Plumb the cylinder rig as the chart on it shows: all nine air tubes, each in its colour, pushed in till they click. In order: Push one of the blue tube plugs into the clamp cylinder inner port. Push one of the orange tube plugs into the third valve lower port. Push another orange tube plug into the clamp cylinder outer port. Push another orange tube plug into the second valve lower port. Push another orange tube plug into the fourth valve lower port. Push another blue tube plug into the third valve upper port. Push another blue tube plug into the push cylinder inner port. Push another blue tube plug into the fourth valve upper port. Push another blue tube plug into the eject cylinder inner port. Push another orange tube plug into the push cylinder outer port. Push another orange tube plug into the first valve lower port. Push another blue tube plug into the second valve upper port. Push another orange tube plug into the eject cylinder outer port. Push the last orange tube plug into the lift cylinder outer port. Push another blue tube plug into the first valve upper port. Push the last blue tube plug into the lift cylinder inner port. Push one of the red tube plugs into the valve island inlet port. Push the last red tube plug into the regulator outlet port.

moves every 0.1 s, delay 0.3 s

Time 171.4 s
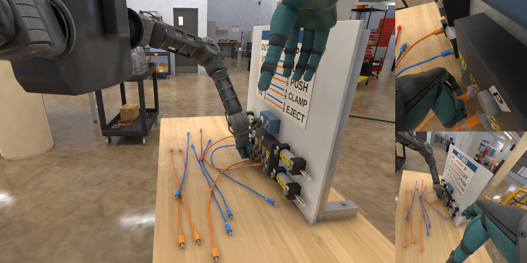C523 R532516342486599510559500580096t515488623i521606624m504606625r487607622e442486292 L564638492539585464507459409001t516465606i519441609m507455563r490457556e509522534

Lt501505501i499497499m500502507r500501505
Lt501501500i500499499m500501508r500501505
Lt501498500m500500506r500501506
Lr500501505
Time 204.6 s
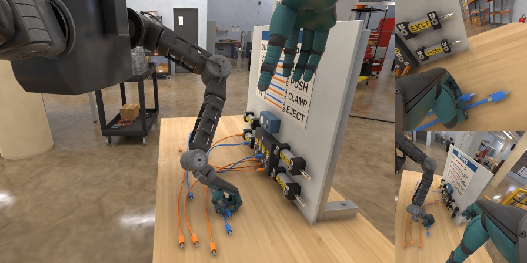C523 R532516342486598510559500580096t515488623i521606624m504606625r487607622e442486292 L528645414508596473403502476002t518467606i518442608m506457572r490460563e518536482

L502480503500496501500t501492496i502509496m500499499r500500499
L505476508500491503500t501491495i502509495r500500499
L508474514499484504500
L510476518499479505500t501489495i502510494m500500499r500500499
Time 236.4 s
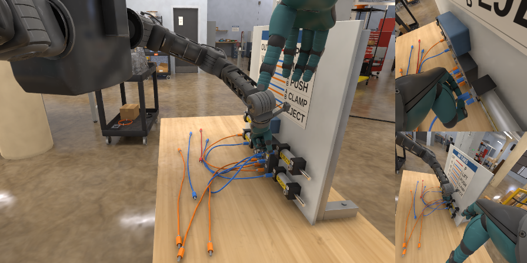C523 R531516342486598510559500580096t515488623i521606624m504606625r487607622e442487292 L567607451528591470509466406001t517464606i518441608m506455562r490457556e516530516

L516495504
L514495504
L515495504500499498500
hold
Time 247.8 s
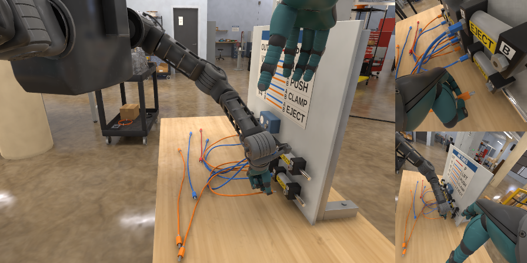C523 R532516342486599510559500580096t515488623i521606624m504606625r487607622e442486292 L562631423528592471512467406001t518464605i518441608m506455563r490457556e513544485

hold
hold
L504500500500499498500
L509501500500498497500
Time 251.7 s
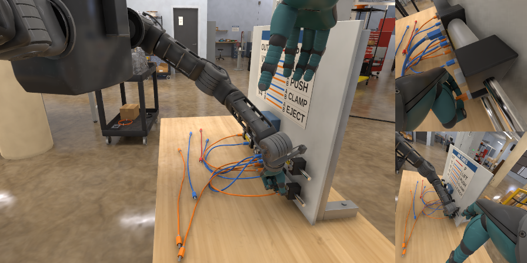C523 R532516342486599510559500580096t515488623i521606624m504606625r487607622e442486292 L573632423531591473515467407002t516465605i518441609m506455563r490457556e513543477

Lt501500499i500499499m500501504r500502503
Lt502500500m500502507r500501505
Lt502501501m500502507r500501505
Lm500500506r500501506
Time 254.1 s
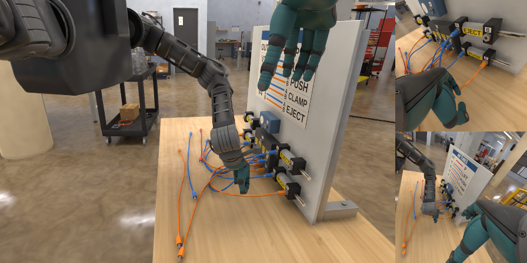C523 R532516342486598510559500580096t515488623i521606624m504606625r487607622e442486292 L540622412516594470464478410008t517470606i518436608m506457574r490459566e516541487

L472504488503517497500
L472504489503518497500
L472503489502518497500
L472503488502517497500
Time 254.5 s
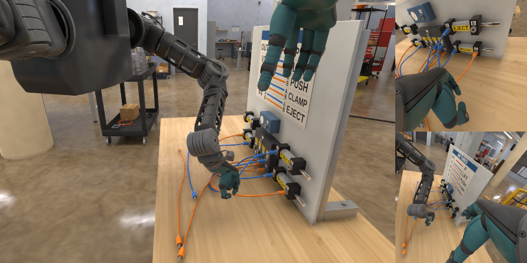C523 R532516342486598510559500580096t515488623i521606624m504606625r487607622e442486292 L527623407511595471440483421008t517470606i518436608m506457574r490459566e515541483

L472504488502517497500
L472505489501517497500
L472505489501518497500e496504490
L472505488501518497500
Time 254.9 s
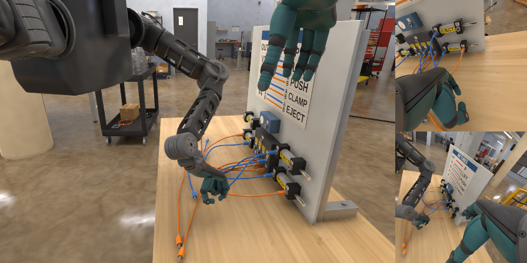C523 R532516342486598510559500580096t515488623i521606624m504606625r487607622e442486292 L515625402509596472421490440008t517470606i518436608m506457574r490459566e515541478

L472505488501517497500
L473504488501517497500
L474506489500517497500
L476509491500515497500
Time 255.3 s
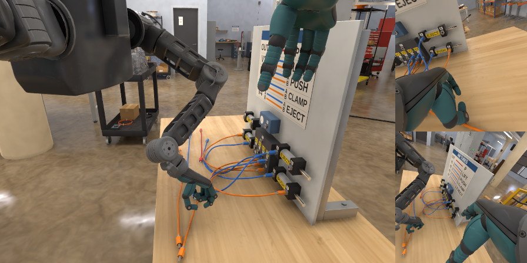C523 R532516342486598510559500580096t515488623i521606624m504606625r487607622e442487292 L503627397506596473407495463008t517470606i518436608m506457574r490459566e513542473

L482514493500511497500
L489517495500507498500e493502487
L495516498e495500489
L499512500e497500493
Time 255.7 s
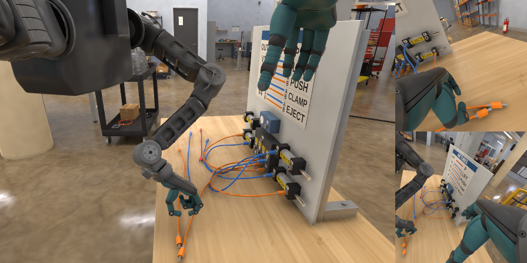C523 R532516342486598510559500580096t515488623i521606624m504606625r487607622e442487292 L491630392504596473401500486008t517470606i518436608m506457574r490459566e511543467

L499507501
L500502500
hold
hold
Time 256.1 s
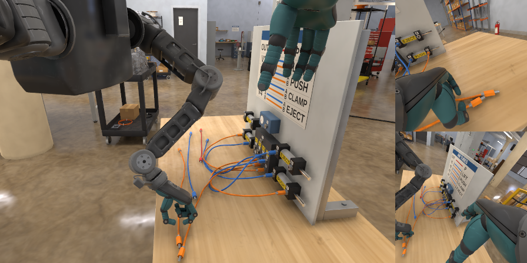C523 R532516342486598510559500580096t515488623i521606624m504606625r487607622e442486292 L489636391504596472400502493008t517470606i518436608m506457574r490459566e508544462

L499503496500498500500
L499506491500496500500e490511497
L499509487500494500500e486515495
L499512487500493500500e484515492
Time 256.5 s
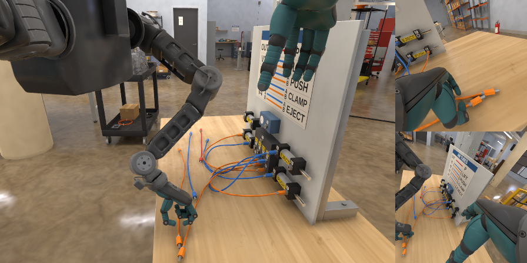C523 R532516342486598510559500580096t515488623i521606624m504606625r487607622e442486292 L489637391504596472400502492008t517470606i518436608m506457574r490459566e508544462

L499513491
L500512497
L500509500
L500506500
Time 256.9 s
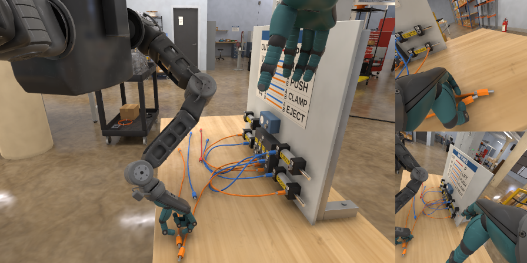C523 R531516342486598510559500580096t515488623i521606624m504606625r487607622e442487292 L488641385506596473401502484008t517470606i518436608m506457574r490459566e503549459

L500503500500499500500
L500501500
hold
hold
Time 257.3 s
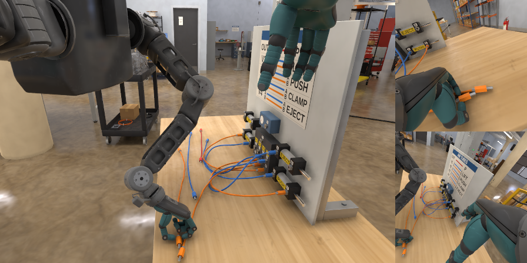C523 R532516342486598510559500580096t515488623i521606624m504606625r487607622e442487292 L488645385506596473401502483008t517470606i518436608m506457574r490459566e500551458

Lt500495500i500505500
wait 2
Li500505500
Lt500503500i500501500
Lt501494496i502509496m500499499r500500499
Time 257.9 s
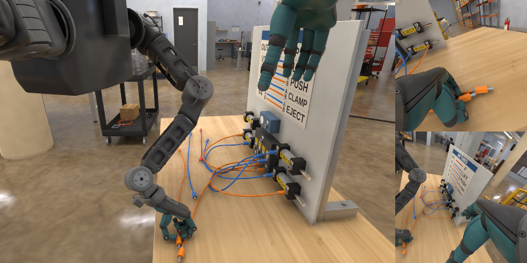C523 R532516342486598510559500580096t515488623i521606624m504606625r487607622e442487292 L488645385507596473402502483003t517467606i518439608m506457574r490459566e500551458

Lt502484491i503516490m500500497r500500497
Lm500500497
Lt502483491i503516490m500500497r500500497
Lt502483490i502517489m500500497r500500497
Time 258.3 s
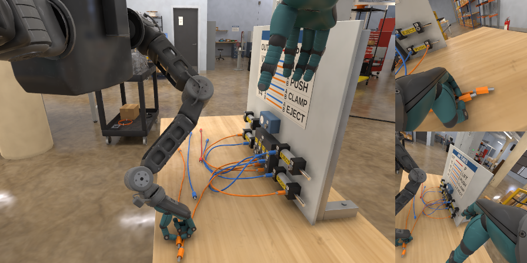C523 R532516342486598510559500580096t515488623i521606624m504606625r487607622e442487292 L488645385507596473402502483003t517467606i518441608m506457574r490459566e500551458

Lt502482489m500500497
Li504518489m500500497r500500497
hold
Lt502481488i504519488m500500497r500499498
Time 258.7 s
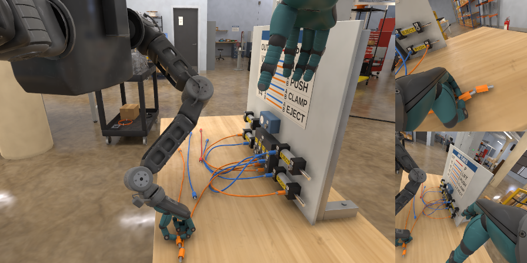C523 R532516342486599510559500580096t515488623i521606624m504606625r487607622e442487292 L488645385507596473402502483001t518466606i518442608m506457570r490459562e500551458

Lt502480487i504520487r500499498
hold
Lt502479487i504521486m500499498r500499498
Lt503478486
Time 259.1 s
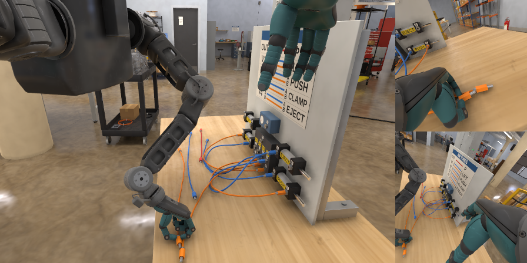C523 R532516342486598510559500580096t515488623i521606624m504606625r487607622e442487292 L488645385507596473402502483001t518465606i518442608m507457566r490459559e500551458

L500499500t503478485i505522484
L499494500
L501487503500499500500
L505481509500497501500e511495513
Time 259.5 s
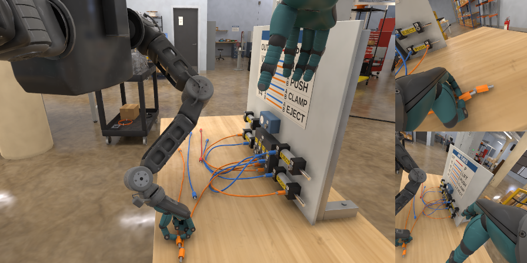C523 R532516342486598510559500580096t515488623i521606624m504606625r487607622e442487292 L488645385507596473402502483001t518465607i519442608m506456564r490458556e500551458

L510479519499493502500e515495522
L515480531499489502500e519490526
L519482539498485502500
L521484544498483503500
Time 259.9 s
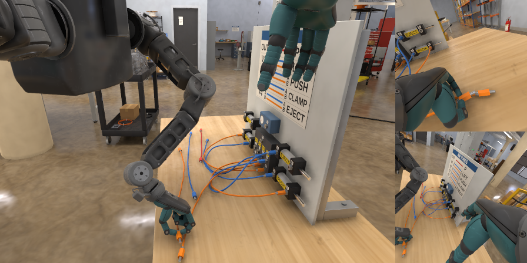C523 R531516342486598510559500580096t515488623i521606624m504606625r487607622e442487292 L489640387506596473402501481001t518465607i518442608m506456563r490458556e503550461

L521486547498483504500
L522486547497482503500e516485540
L522487546497482502500e515480536
L522490547497482502500e510483540
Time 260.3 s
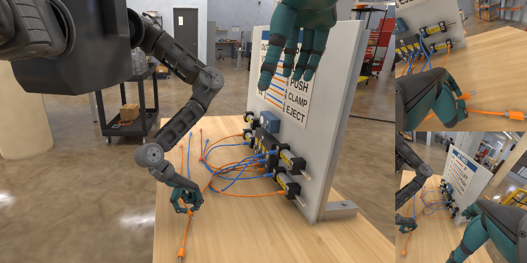C523 R532516342486599510559500580096t515488623i521606624m504606625r487607622e442486292 L496632403508595471408496461001t518465607i518442608m506456563r490458556e511546475

L522493548497482503500
L522495548497481503500
L522496547496481502500
L522496547496482501500
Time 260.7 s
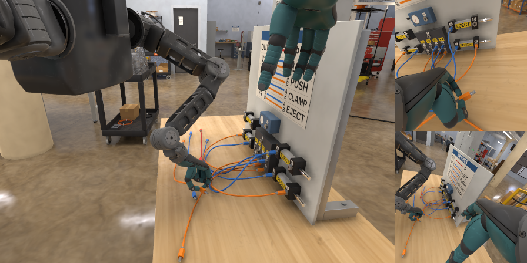C523 R532516342486599510559500580096t515488623i521606624m504606625r487607622e442486292 L506626423512594469422490438001t518465607i518442608m506456563r490458556e517539492

L523496548497482501500
L523497548496481501500
L522500547496482501500
L521503547496482500500
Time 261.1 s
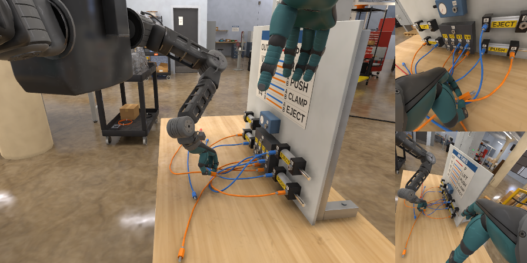C523 R532516342486598510559500580096t515488623i521606624m504606625r487607622e442486292 L515624444518593468442483420001t518465607i518442608m506456563r490458556e515533513

L521507545496482500500
L520512544497483500500
L520514543497484499500e487492521
L521514542496483499500e488492518
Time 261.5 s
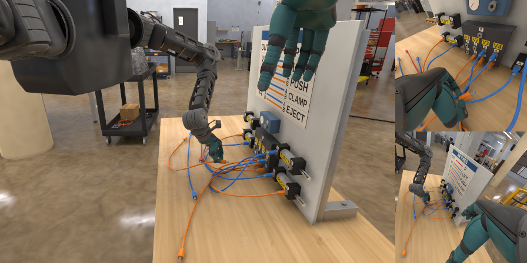C523 R532516342486598510559500580096t515488623i521606624m504606625r487607622e442486292 L525624465526591468466477409001t518465607i518442608m506456563r490458556e509527531

L521515542496483499500
L520515541497484499500
L521514536497487499500
L523513527498490499500
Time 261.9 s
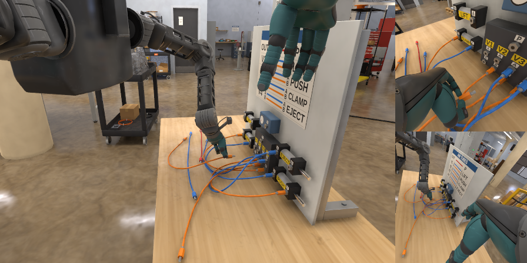C523 R532516342486598510559500580096t515488623i521606624m504606625r487607622e442486292 L534629484535589470490472405001t518465607i518442608m506456563r490458556e503524541

L524512517499494499500
L524511508499497500500
L521508504
L515505502
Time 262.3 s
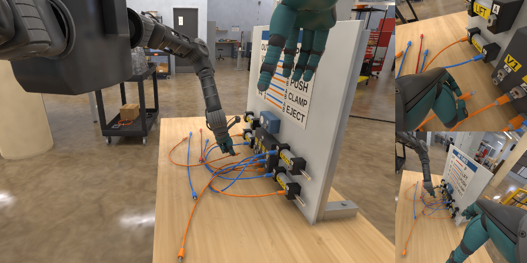C523 R531516342486598510559500580096t515488623i521606624m504606625r487607622e442486292 L544635500542587474509468406001t518465607i518442608m506456563r490458556e499524545

L508503501
hold
hold
L500500500
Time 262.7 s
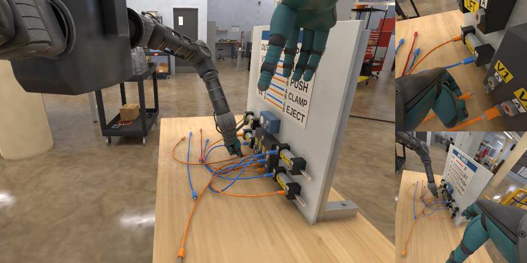C523 R532516342486598510559500580096t515488623i521606624m504606625r487607622e442486292 L553639502542587474512467406001t518465607i518442608m506456563r490458556e501525542

hold
hold
L503499500500502501500
L506499501499505503500
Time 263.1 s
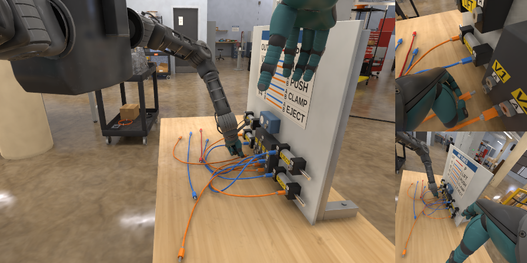C523 R532516342486598510559500580096t515488623i521606624m504606625r487607622e442486292 L553639502542587475512467406001t518465607i518442608m506456563r490458556e502526542

L509498502499506504500
L510498502499505504500
L509499500500503503500
L507500500500501501500
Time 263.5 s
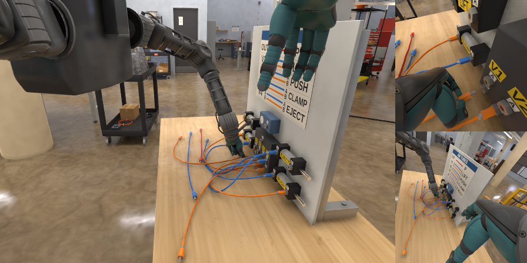C523 R532516342486598510559500580096t515488623i521606624m504606625r487607622e442486292 L555639502540588473509467406001t518465607i518442608m506456563r490458556e502525542

L505499501
L505499502
L505498502e503498498
L505497501e503496499
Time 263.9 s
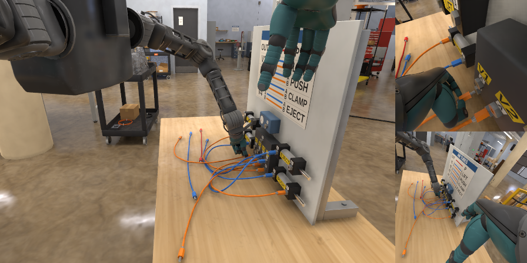C523 R532516342486598510559500580096t515488623i521606624m504606625r487607622e442486292 L558639502535589470506466406001t518465607i518442608m506456563r490458556e503524541

L504497501500500499500
hold
hold
L504497501
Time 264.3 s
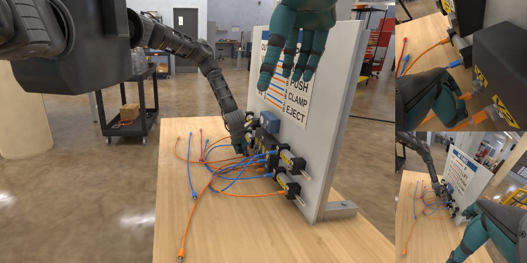C523 R531516342486598510559500580096t515488623i521606624m504606625r487607622e442486292 L559638503534589470506466406001t518465607i518442608m506456563r490458556e504524541

L505497501
L506496501
L509495501
L512494502
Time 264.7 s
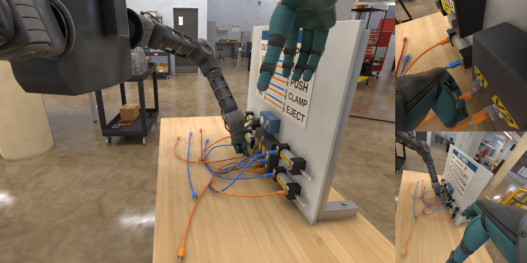C523 R531516342486598510559500580096t515488623i521606624m504606625r487607622e442487292 L559638503535589470506466406001t518465607i518442609m506456563r490458556e504523541

L513494501500499498500
L515493501
L517493501500500497500
L518493501
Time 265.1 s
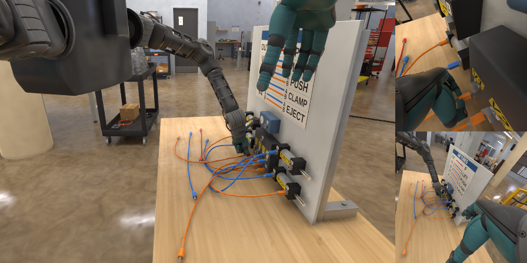C523 R531516342486598510559500580096t515488623i521606624m504606625r487607622e442487292 L560638503534589470506466406001t517465607i518442609m506456563r490458556e504523541

L518493501
L517493502
L518493502
L517494501
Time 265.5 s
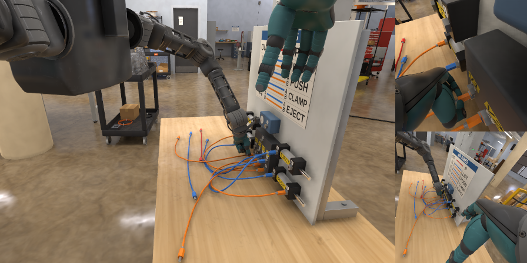C523 R531516342486598510559500580096t515488623i521606624m504606625r487607622e442487292 L562638504535589470506466406001t515464606i518441609m506456563r490458556e504523540

L511496501500500499500
L505498500500500500500
L500500500501501501500
L496502499
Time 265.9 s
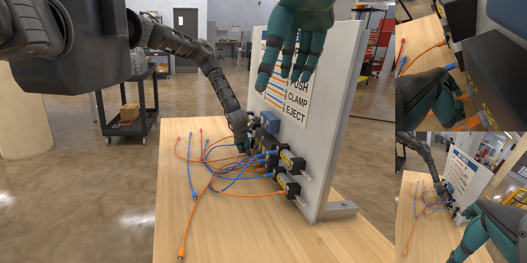C523 R531516342486598510559500580096t515488623i521606624m504606625r487607622e442487292 L563638504535589470506466406001t514465606i518441609m506456563r490458556e504523540

L496502499500501501500
hold
hold
Lt504483489i504518488r500499500
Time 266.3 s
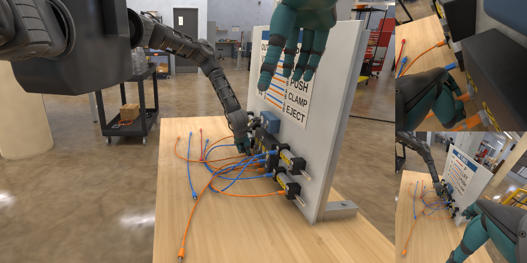C523 R532516342486598510559500580096t515488623i521606624m504606625r487607622e442487292 L563638504535589471506467406001t515465606i518442609m506456563r490458556e504524540

Lt501494497i501507497r500499500
Lt500501500i500499500r500501500
Lt500503501i500497500r500501500
Lt500505501i500494500
Lt500506501i499493499m500501505r500501504
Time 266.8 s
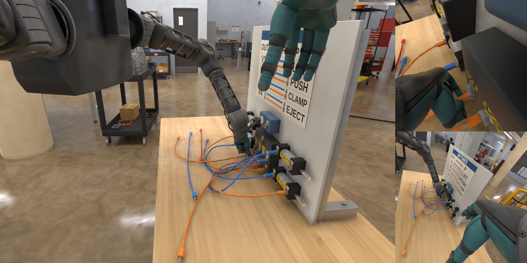C523 R532516342486598510559500580096t515488623i521606624m504606625r487607622e442487292 L562638504534589471506467406001t516465606i518442609m506456563r490457556e504524540

Lt501505499i499496499m500501507r500501505
L501500500t502500499i500499499m500501507r500501505
Lm500500506r500501506
Li500501500
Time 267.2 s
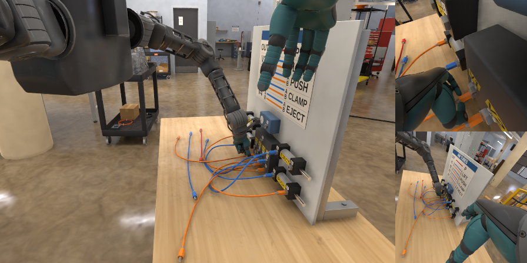C523 R531516342486598510559500580096t515488623i521606624m504606625r487607622e442487292 L561638503533589470506467406009t516471607i518436609m507456564r490458557e504524540

Lt500499500
Lr500500501
Lm500500501r500500501
L497499499
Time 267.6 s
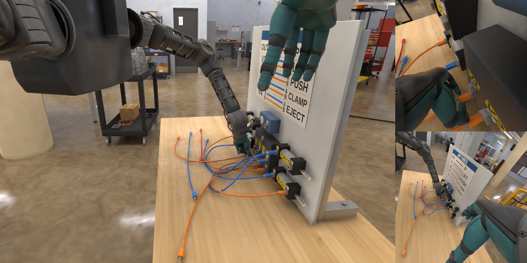C523 R532516342486598510559500580096t515488623i521606624m504606625r487607622e442487292 L562638503534589471506467406010t517471606i518435608m507457573r490460565e504524540

L494497499
L491492499
L488486499
L483481502500497500500
L480479505501494500500
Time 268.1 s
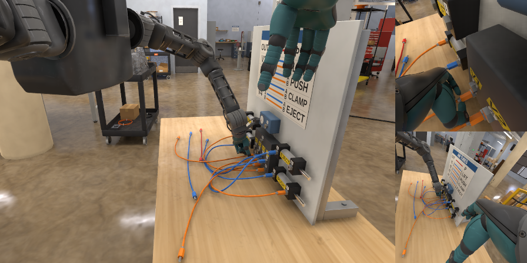C523 R532516342486598510559500580096t515488623i521606624m504606625r487607622e442487292 L560638503534589471506467406009t517470606i518436608m507457574r490460566e504524541

L476481510503490501500
L472484514503487501500
L469486517504485502500
L469488519504483502500e490492510
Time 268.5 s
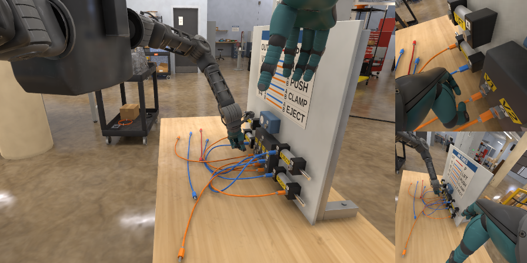C523 R532516342486598510559500580096t515488623i521606624m504606625r487607622e442487292 L553630504535590473510467406009t517470606i518436608m507457574r490460566e500520546

L472490519504482502500
L475492520504483503500
L480496520504483503500
L486500520504483503500
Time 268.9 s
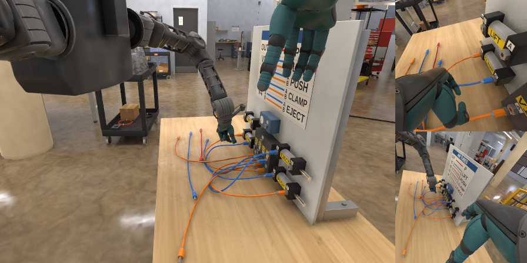C523 R531516342486598510559500580096t515488623i521606624m504606625r487607622e442486292 L541624511538591485531472409009t517470606i518436608m507457574r490460566e494516552

L491503520504483504500
L493504522504483504500
L493504522503483503500
L493504522503482503500
